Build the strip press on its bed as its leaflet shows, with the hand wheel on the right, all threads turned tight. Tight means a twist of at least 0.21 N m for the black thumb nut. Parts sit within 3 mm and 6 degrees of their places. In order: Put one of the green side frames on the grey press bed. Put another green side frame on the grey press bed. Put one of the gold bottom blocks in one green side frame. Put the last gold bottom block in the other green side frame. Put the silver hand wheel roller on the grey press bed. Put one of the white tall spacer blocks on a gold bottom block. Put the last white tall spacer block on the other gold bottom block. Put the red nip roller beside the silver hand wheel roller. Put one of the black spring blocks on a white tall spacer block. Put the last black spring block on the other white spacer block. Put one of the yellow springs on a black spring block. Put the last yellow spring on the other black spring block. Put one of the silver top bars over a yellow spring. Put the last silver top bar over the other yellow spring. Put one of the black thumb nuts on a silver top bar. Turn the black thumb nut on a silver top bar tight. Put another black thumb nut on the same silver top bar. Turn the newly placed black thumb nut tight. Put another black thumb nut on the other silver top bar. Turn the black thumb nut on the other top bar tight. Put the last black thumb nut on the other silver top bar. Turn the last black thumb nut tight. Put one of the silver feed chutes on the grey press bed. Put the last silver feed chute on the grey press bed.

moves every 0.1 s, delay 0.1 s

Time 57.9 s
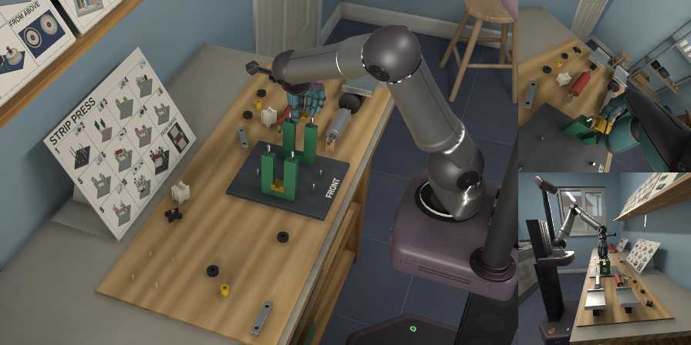C541 R526762612502600500539499592023t515528624i521566626m504567625r487560622l472562609e560663523

Rt501508498
Rt501507498i500494498
R501499500m500498500
hold
R501501500500501501500t501509498
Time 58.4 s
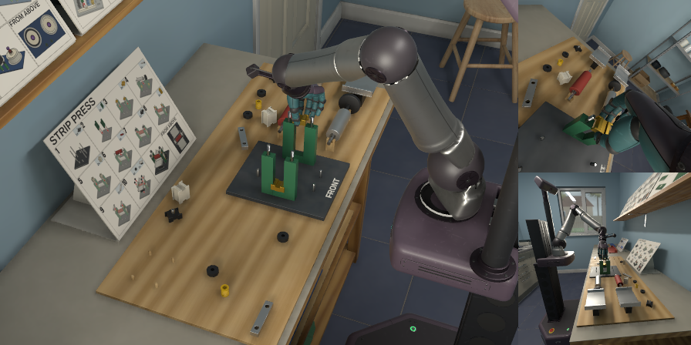C541 R526764612502600500538499592023t515528624i521565625m504566626r487560622l472562609e558664523

R502503500499501502500t501510498i500494499
R502505501m500497499
R502505501499501501500
R501505501t500508498
R501505500t500506498m500498499
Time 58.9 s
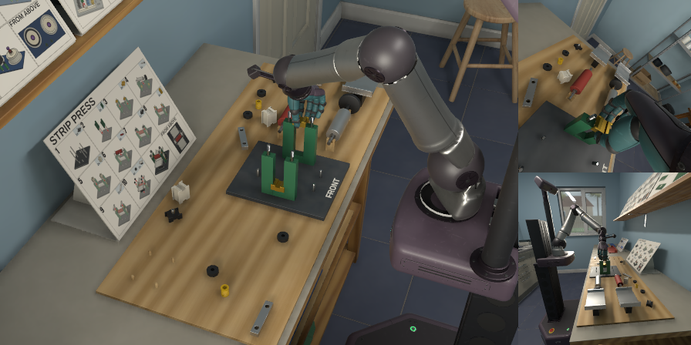C541 R526766612501600499540500592023t515528624i522566626m504567626r487560622l472562609e558664524

Ri499495498
Rt501505499
Rt501507499
Rt501511497i500493498m501497499
Rt501513497i500492498
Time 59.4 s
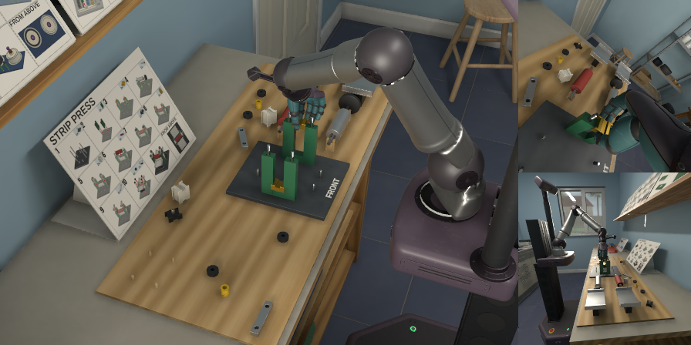C541 R526767612501600499540500592023t515528624i521565625m504566625r487560622l472562609e557665524

R501501500
R501507501501500501500m500497499
R502513501501500502500t501511497
R502516500503500506500r500498499
R503515499504500511500
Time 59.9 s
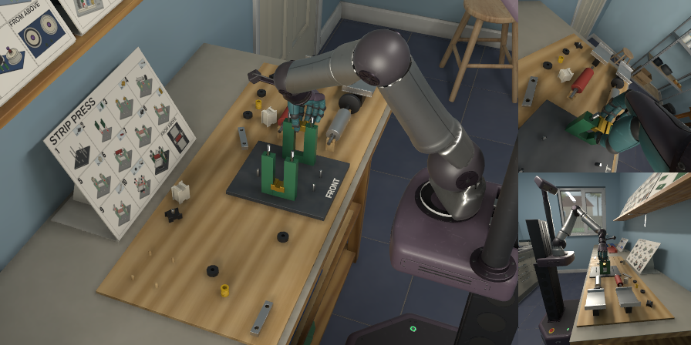C541 R526770612499600500540500592023t515528624i521565625m504566625r487561622l472562609e555666524

R504513499507500518500
R505514498509500523500t501510497i500493498
R505514498512500527500
R506515498512500528500
R506515498513500529500t502512497i499492498
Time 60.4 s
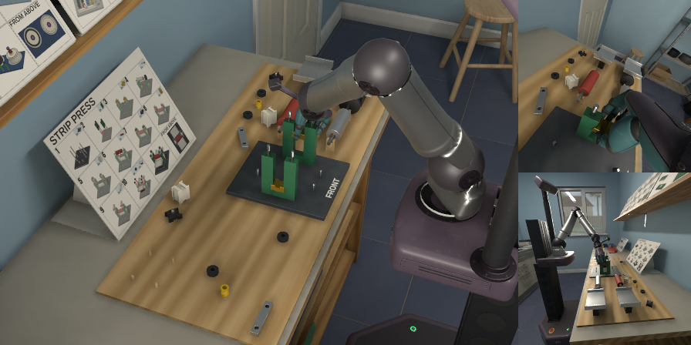C541 R527776612471595512540500592023t514528624i522565625m504566625r487561622l472562609e555667519

R505515498512501529500t502514497
R505514498511501526500t502515496i499491498m500497499
R504513498509501522500
R504515499507500515500t502513497r501497499e468538494
R503517500504500510500e472535498
